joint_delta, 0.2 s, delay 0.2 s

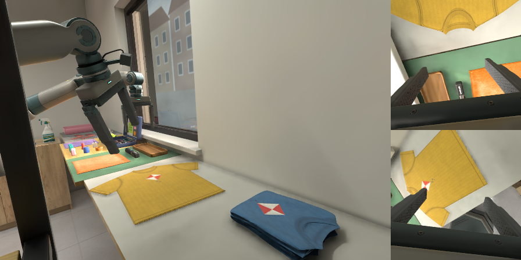R joints 23 103 -4 106 -64 83 -120, 467 -540 258, 33 23 -92, -63 -67 -40, 128. L joints 116 -1 -110 64 -58 85 -31, 657 -70 200, 0 0 -100, -100 0 0, 128. Torso joints 638. Base. Camera 332 -1126 353, 53 83 -17, 84 -55 -6

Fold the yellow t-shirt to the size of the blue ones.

R502502501504501500504500 L502504500507500498502500 B500502500
